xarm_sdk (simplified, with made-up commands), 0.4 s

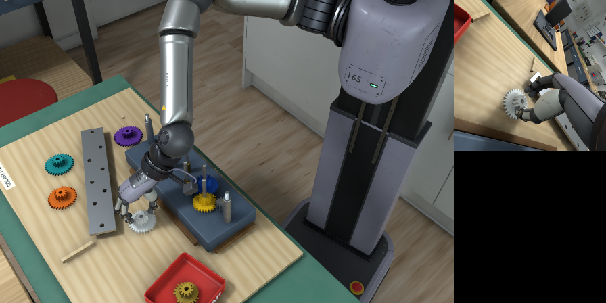R 573 -253 905, 0 -1 -100, 86 -50 0, 32, tips 12 17 104, 20 62 105, 5 62 105, -8 33 55. Base. Camera 928 239 1730, -54 -40 -74, -60 80 1
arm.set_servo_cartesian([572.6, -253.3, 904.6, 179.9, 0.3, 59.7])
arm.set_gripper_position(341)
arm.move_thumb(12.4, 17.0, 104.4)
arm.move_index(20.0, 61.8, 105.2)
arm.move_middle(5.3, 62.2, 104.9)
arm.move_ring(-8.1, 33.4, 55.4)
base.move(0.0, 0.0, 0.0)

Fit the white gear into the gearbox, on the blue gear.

arm.set_servo_cartesian([572.3, -252.6, 892.0, 179.9, 0.3, 59.0])
arm.set_gripper_position(205)
arm.move_thumb(12.4, 22.6, 104.4)
arm.move_index(20.0, 53.8, 105.2)
arm.move_middle(5.3, 55.8, 104.9)
arm.move_ring(-8.2, 33.4, 55.5)
base.move(-0.1, 0.0, 0.0)
